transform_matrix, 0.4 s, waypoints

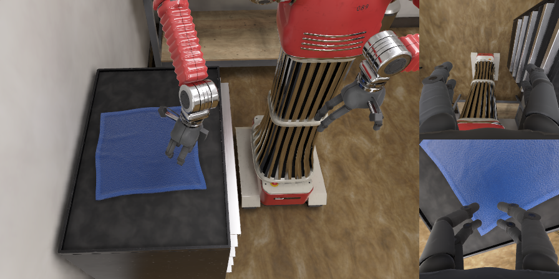R 483 -509 88, 4 -25 -97, -89 43 -15, 31, tips 18 -24 146, 18 23 147, -18 22 147, -18 -23 147. L 468 -57 191, 0 0 -100, 0 -100 0, 126, tips 18 74 147, 18 -74 147, -18 -74 147, -18 74 147. Camera 983 -438 908, -55 1 -84, 3 100 0
right matrix: -0.452 -0.891 0.039 0.483 -0.867 0.429 -0.253 -0.509 0.209 -0.148 -0.967 0.088; gripper: 0.031; thumb: 0.018 -0.024 0.146; index: 0.018 0.023 0.147; middle: -0.018 0.022 0.147; ring: -0.018 -0.023 0.147
left matrix: 1.000 0.000 0.000 0.468 0.000 -1.000 0.001 -0.057 0.000 -0.001 -1.000 0.191; gripper: 0.126; thumb: 0.018 0.074 0.147; index: 0.018 -0.074 0.147; middle: -0.018 -0.074 0.147; ring: -0.018 0.074 0.147

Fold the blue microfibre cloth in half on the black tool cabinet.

right matrix: -0.012 -0.998 0.063 0.548 -0.932 -0.012 -0.362 -0.471 0.362 -0.063 -0.930 0.055; gripper: 0.033; index: 0.018 0.024 0.147; middle: -0.018 0.024 0.147; ring: -0.018 -0.024 0.147
